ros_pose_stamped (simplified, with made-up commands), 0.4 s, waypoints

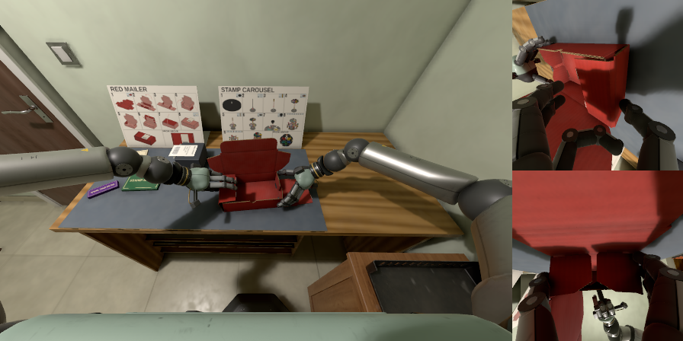R 537 -92 48, -6 78 -63, -99 -12 -5, 126, tips 0 -81 142, 23 59 146, 0 68 147, -23 78 143. L 518 127 93, 30 -63 -72, 13 77 -62, 82, tips 0 42 145, 23 -57 147, 0 -57 147, -23 21 97. Base. Head 0 48. Camera 133 1 611, 67 0 -75, 0 -100 0
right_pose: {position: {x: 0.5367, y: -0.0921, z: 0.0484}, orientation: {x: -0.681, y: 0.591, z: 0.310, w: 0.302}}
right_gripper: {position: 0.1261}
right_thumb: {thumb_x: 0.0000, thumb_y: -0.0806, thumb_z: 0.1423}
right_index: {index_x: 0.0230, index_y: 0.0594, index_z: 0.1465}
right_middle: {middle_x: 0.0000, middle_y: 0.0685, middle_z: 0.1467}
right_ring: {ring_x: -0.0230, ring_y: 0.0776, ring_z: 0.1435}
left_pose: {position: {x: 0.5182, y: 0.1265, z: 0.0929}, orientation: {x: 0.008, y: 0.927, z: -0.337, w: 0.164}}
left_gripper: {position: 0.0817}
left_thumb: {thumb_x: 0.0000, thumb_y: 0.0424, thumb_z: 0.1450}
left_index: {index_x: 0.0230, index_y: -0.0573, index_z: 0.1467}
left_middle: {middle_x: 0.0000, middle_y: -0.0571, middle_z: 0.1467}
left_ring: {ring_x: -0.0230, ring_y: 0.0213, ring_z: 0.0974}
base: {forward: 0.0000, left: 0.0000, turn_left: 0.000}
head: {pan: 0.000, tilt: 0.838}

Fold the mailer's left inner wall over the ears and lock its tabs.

right_pose: {position: {x: 0.5373, y: -0.0927, z: 0.0478}, orientation: {x: -0.681, y: 0.591, z: 0.309, w: 0.302}}
right_gripper: {position: 0.1162}
right_thumb: {thumb_x: 0.0000, thumb_y: -0.0672, thumb_z: 0.1477}
right_index: {index_x: 0.0230, index_y: 0.0439, index_z: 0.1473}
right_middle: {middle_x: 0.0000, middle_y: 0.0618, middle_z: 0.1486}
right_ring: {ring_x: -0.0230, ring_y: 0.0776, ring_z: 0.1433}
left_pose: {position: {x: 0.5180, y: 0.1256, z: 0.0924}, orientation: {x: 0.010, y: 0.923, z: -0.347, w: 0.165}}
left_gripper: {position: 0.0814}
left_thumb: {thumb_x: 0.0000, thumb_y: 0.0423, thumb_z: 0.1454}
left_index: {index_x: 0.0230, index_y: -0.0576, index_z: 0.1462}
left_ring: {ring_x: -0.0230, ring_y: 0.0212, ring_z: 0.0976}
base: {forward: 0.0000, left: -0.0001, turn_left: 0.000}
